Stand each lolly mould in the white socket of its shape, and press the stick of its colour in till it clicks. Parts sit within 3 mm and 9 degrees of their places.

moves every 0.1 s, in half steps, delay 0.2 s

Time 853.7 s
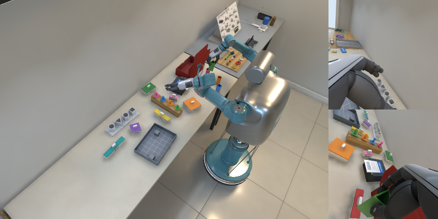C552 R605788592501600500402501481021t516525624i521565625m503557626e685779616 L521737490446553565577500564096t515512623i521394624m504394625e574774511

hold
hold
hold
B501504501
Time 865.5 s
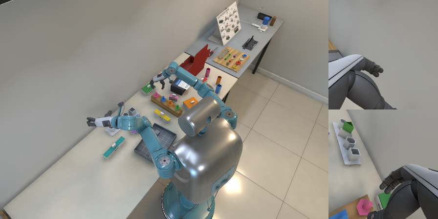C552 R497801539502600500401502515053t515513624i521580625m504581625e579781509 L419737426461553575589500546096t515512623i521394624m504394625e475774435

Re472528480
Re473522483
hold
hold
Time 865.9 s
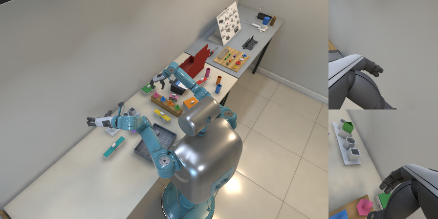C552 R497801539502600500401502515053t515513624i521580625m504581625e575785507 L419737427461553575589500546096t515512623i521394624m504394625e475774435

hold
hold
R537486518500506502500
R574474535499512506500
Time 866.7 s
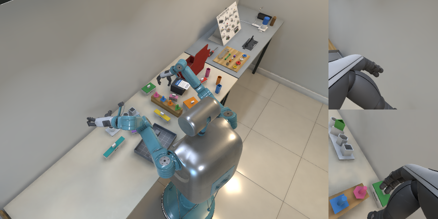C552 R512796546496600499404497527053t515513624i521580625m504581625e582789508 L419737427461553575589500546096t515512623i521394624m504394625e475774435

R574480533494534515500
R574482533494534515500
R574486533496534516500
R576488536496534517500
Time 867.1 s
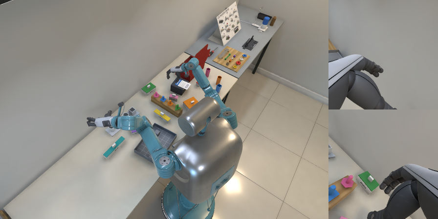C552 R527791554483599497414487550053t515513624i521580625m504581625e595794509 L419737427461553575589500546096t515512623i521394624m504394625e475774435

R576488536496534517500
R576490534494534517500
R576494534494534515500
R576496534494534515500e537518485
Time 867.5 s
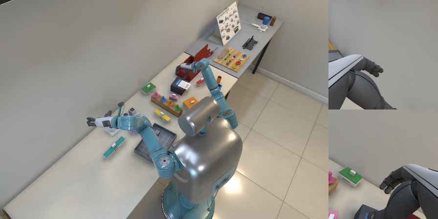C552 R543788561470595499432479570053t515513624i521580625m504581625e607798508 L419737427461553575589500546096t515512623i521394624m504394625e475774435

R576498534496534516500
R576500534496536517500
R576502534494536517500
R576502534494534515500
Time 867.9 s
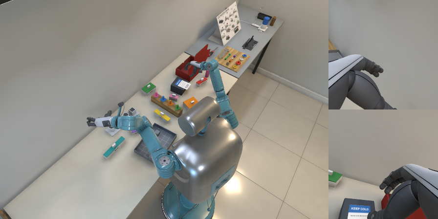C552 R558787569459591504454476586053t515513624i521580625m504581625e615801505 L419737427461553575589500546096t515512623i521394624m504394625e475774435

R574506533496534516500
R574508533496534516500
R574512533496534517500
R574514533494534517500
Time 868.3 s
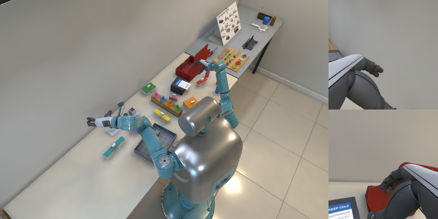C552 R576788577449585514484475596053t515513624i521580625m504581625e623805500 L419737427461553575589500546096t515512623i521394624m504394625e475774435

R572518533494536515500
R573520531494536515500
R571522530496534517500
R571526530496534517500
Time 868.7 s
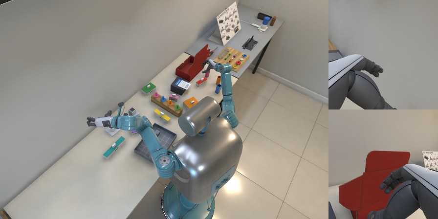C552 R589791584444580522508479597053t515513624i521580625m504581625e626808498 L419737427461553575589500546096t515512623i521394624m504394625e475774435

R568530532496534516500
R566534531494536515500
R566536531494536515500
R564538531496534516500
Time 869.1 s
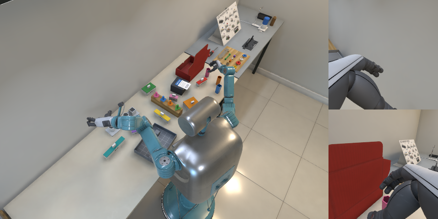C552 R604796591442574534534485593053t515513624i521580625m504581625e627811495 L419737427461553575589500546096t515512623i521394624m504394625e475774435

R560542534496534516500
R553546536494534515500
R535550542497530514500
R516552543497524512500
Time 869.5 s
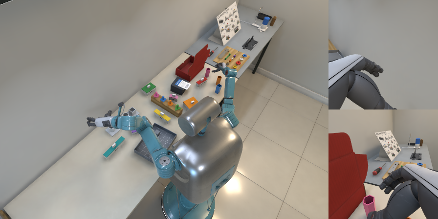C552 R617805598443568546558494581053t515513624i521580625m504581625e625813494 L419737427461553575589500546096t515512623i521394624m504394625e475774435

R503536530499514506500
hold
hold
hold
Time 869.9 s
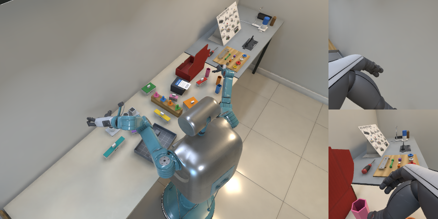C552 R621813606445565552569500572053t515513624i521580625m504581625e621812496 L419737427461553575589500546096t515512623i521394624m504394625e475774435

hold
R476526521
R455550538
R450556543
R462544536500500500500
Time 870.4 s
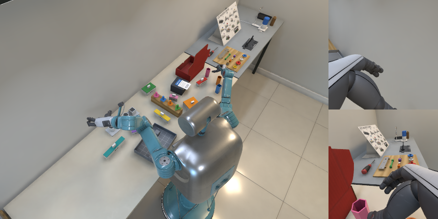C552 R618816608445566552569500573053t515513624i521580625m504581625e618811498 L419737426461553575589500546096t515512623i521394624m504394625e475774435

R473532526
R479524517
R487514511
hold
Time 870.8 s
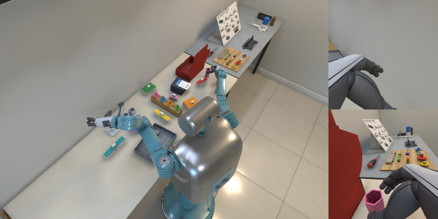C552 R611824615445566552569500573053t515513624i521580625m504581625e614809500 L419737427461553575589500546096t515512623i521394624m504394625e475774435

R502500500
hold
hold
Rt500505500i500495500m500495500
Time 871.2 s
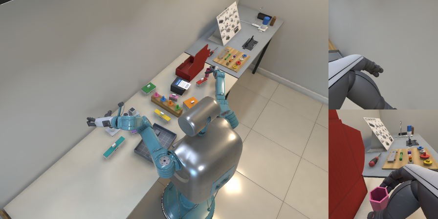C552 R609826616445566552569500573053t515513624i521580625m504581625e612808501 L419737427461553575589500546096t515512623i521394624m504394625e475774435

hold
Rt500505500i500495500m500495500
Rt500504500i500495500m500495500
Rt500504500i500496500m500495500
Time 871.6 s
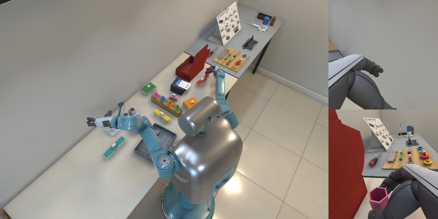C552 R609826616445566552569500573044t515517625i521576625m504576625e613808501 L419737427461553575589500546096t515512623i521394624m504394625e475774435

Rt500504500i500495500m500495500
Rt500504500i500496500m500495500
Rt500505500i500496500m500495500
Rt499500500i500495500m500495500
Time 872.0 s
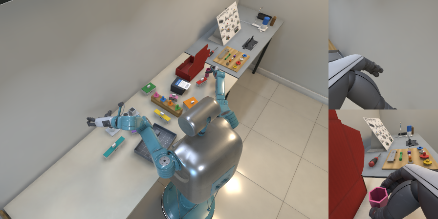C552 R609826616445566552569500573034t515521625i521571625m504570625e613808501 L419737427461553575589500546096t515512623i521394624m504394625e475774435

Rt500503499i500499499m500499499
Rt500509498i500497499m500499499
Rt501514497i500495499m500498499
R499484498
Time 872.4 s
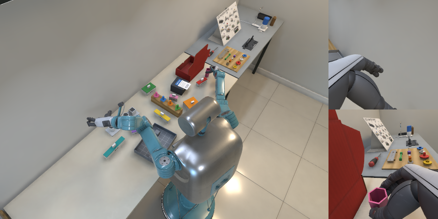C552 R609826616445566552569500573032t515521625i521568625m504568625e613808501 L419737427461553575589500546096t515512623i521394624m504394625e475774435

R497452495i499492499m500495499
R491424485500498500500i499492498
R481410470500496500500
R468408455500494500500m500495498
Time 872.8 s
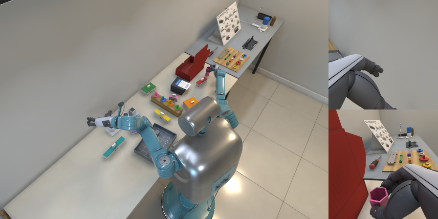C552 R609817615445566552569500573030t515523624i521569626m504569626e613808502 L419737427461553575589500546096t515512623i521394624m504394625e475774435

R459414442500490500500
R455420435500488500500
R453424432498486500500
R452426430498484501500
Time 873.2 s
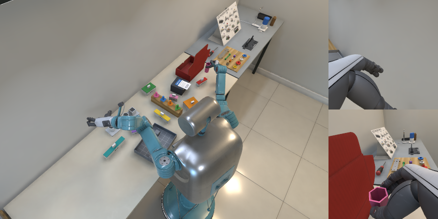C552 R602801605443566549565499576030t515523624i521568625m504568625e612809500 L419737427461553575589500546096t515512623i521394624m504394625e475774435

R450428429500482502500
R450428429500482500500
R450428429500484500500
R446432429500484500500
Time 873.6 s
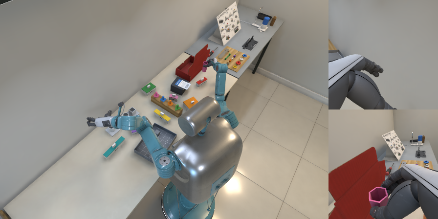C552 R591784588438566542555499583030t515523624i521568625m504568625e609809501 L419737427461553575589500546096t515512623i521394624m504394625e475774435

R440436427500484500500
R436442426498482501500
R432450427498482501500
R426458427500484500500
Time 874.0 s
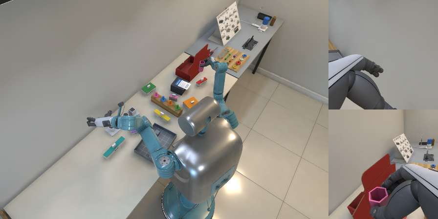C552 R580772574434566537548499588030t515523624i521568625m504568625e606807503 L419737427461553575589500546096t515512623i521394624m504394625e475774435

R419466430500484500500
R414476431500484500500e471484507
R410484434500484500500e502484509
R411492436498484500500e516482510
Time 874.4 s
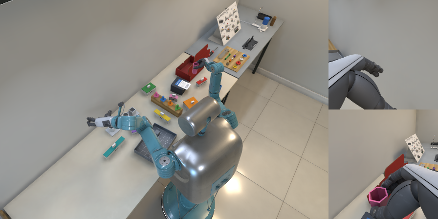C552 R562763557430566528536499593030t515523624i521568625m504568625e597802505 L419737427461553575589500546096t515512623i521394624m504394625e475774435

R409498436498482501500e506482510
R407500435500482502500e490484508
R407502437500484502500e476484506
R406500439500484500500e462482505
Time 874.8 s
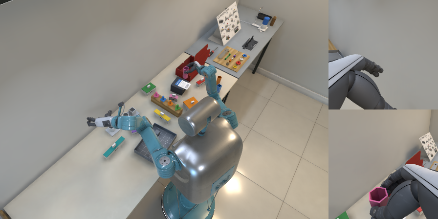C552 R545762544428566520527500596030t515523624i521568625m504568625e599799507 L419737427461553575589500546096t515512623i521394624m504394625e475774435

R406500439500484500500e462480505
R406504439500484500500e473472508
R406510441498484501500e483468510
R405518445498484501500e474476504
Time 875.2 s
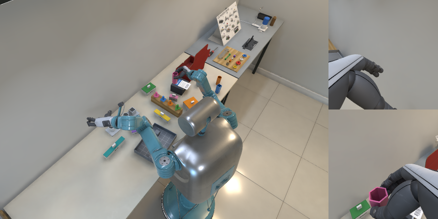C552 R523763529426566512515499599030t515523624i521568625m504568625e591794508 L419737427461553575589500546096t515512623i521394624m504394625e475774435

R403524451500484500500e456492493
R402530455500484500500e446508484
R404534457500484502500e446514478
R405540461500484502500e451518475
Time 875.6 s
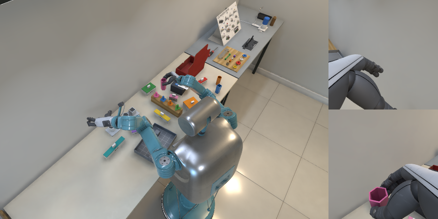C552 R502767518425566503503500600030t515523624i521568625m504568625e582791507 L419737427461553575589500546096t515512623i521394624m504394625e475774435

R406546466500484500500e455518474
R405552470500484500500e457518473
R404554472500484500500e466508479
R406556472500484502500e471498484
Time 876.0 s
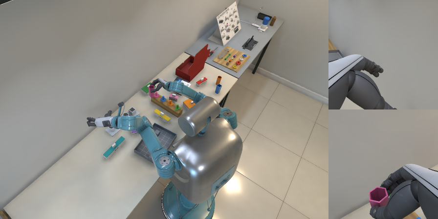C552 R484775510425566495493500600030t515523624i521568625m504568625e574794503 L419737427461553575589500546096t515512623i521394624m504394625e475774435

R408554473500486502500e466500481
R407556474500486500500e458506471
R406556474500486500500e453506465
R407558474500486502500
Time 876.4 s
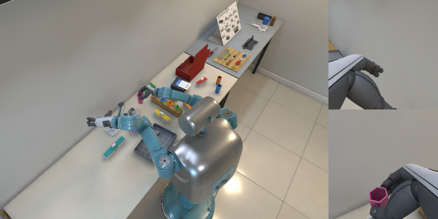C552 R462789503427566486481500598030t515523624i521568625m504568625e564795497 L419737427461553575589500546096t515512623i521394624m504394625e475774435

R410562473501486502500
R421566478502488500500e462488472
R438568482500492500500e473480485
R463552493500496502500e483484494
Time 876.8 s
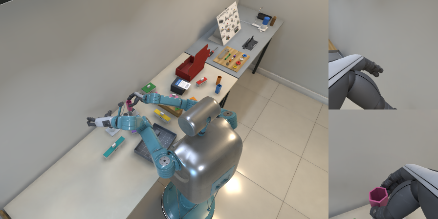C552 R445800498428566479472500596030t515523624i521568625m504568625e556795491 L419737427461553575589500546096t515512623i521394624m504394625e475774435

R486528498t500512498
hold
hold
R500500500
